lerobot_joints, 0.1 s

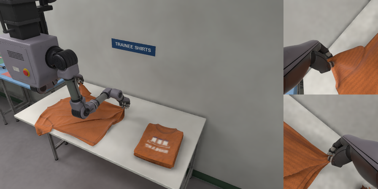R joints -2 5 93 4 -54 0, 473 -301 900, 0 0 -100, 100 0 0, 0, tips 14 45 121, 21 58 125, 5 59 125, -11 53 122, -30 54 109. L joints 10 -2 89 13 -61 -23, 545 219 945, 6 -2 -100, -94 34 -6, 0, tips 16 -44 122, 21 -59 125, 5 -58 125, -11 -53 122, -30 -55 109. Torso joints 643. Base. Camera -691 -1053 1900, 76 38 -53, 46 -89 2
{"right_j1.pos": -1.9, "right_j2.pos": 4.7, "right_j3.pos": 92.5, "right_j4.pos": 4.4, "right_j5.pos": -53.7, "right_j6.pos": 0.5, "right_grip.pos": 0, "right_thumb_x.pos": 13.9, "right_thumb_y.pos": 45.4, "right_thumb_z.pos": 121.3, "right_index_x.pos": 21.4, "right_index_y.pos": 57.6, "right_index_z.pos": 124.7, "right_middle_x.pos": 5.0, "right_middle_y.pos": 58.7, "right_middle_z.pos": 125.4, "right_ring_x.pos": -11.3, "right_ring_y.pos": 53.3, "right_ring_z.pos": 121.7, "right_little_x.pos": -29.5, "right_little_y.pos": 54.0, "right_little_z.pos": 109.4, "left_j1.pos": 9.9, "left_j2.pos": -1.7, "left_j3.pos": 89.0, "left_j4.pos": 12.6, "left_j5.pos": -60.8, "left_j6.pos": -22.6, "left_grip.pos": 0, "left_thumb_x.pos": 15.7, "left_thumb_y.pos": -43.9, "left_thumb_z.pos": 121.5, "left_index_x.pos": 21.5, "left_index_y.pos": -58.8, "left_index_z.pos": 124.7, "left_middle_x.pos": 5.0, "left_middle_y.pos": -57.9, "left_middle_z.pos": 124.5, "left_ring_x.pos": -11.3, "left_ring_y.pos": -53.4, "left_ring_z.pos": 121.6, "left_little_x.pos": -29.7, "left_little_y.pos": -54.9, "left_little_z.pos": 109.5, "t1.pos": 642.9, "forward.pos": 0.0, "left.pos": 0.0, "turn_left.pos": 0.0}

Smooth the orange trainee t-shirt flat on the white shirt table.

{"right_j1.pos": 1.0, "right_j2.pos": 4.6, "right_j3.pos": 87.9, "right_j4.pos": 4.5, "right_j5.pos": -51.9, "right_j6.pos": 0.0, "right_grip.pos": 0, "right_thumb_x.pos": 18.9, "right_thumb_y.pos": 66.6, "right_thumb_z.pos": 110.5, "right_index_x.pos": 20.4, "right_index_y.pos": 42.6, "right_index_z.pos": 118.6, "right_middle_x.pos": 5.0, "right_middle_y.pos": 50.2, "right_middle_z.pos": 121.9, "right_ring_x.pos": -11.6, "right_ring_y.pos": 54.2, "right_ring_z.pos": 121.8, "right_little_x.pos": -29.7, "right_little_y.pos": 53.9, "right_little_z.pos": 109.4, "left_j1.pos": 12.8, "left_j2.pos": -1.4, "left_j3.pos": 85.8, "left_j4.pos": 12.8, "left_j5.pos": -59.3, "left_j6.pos": -21.7, "left_grip.pos": 0, "left_thumb_x.pos": 18.8, "left_thumb_y.pos": -65.7, "left_thumb_z.pos": 110.5, "left_index_x.pos": 20.5, "left_index_y.pos": -43.8, "left_index_z.pos": 118.7, "left_middle_x.pos": 5.0, "left_middle_y.pos": -50.4, "left_middle_z.pos": 121.3, "left_ring_x.pos": -11.4, "left_ring_y.pos": -53.4, "left_ring_z.pos": 121.6, "left_little_x.pos": -29.8, "left_little_y.pos": -54.5, "left_little_z.pos": 109.5, "t1.pos": 642.9, "forward.pos": -0.1, "left.pos": 0.0, "turn_left.pos": 0.0}
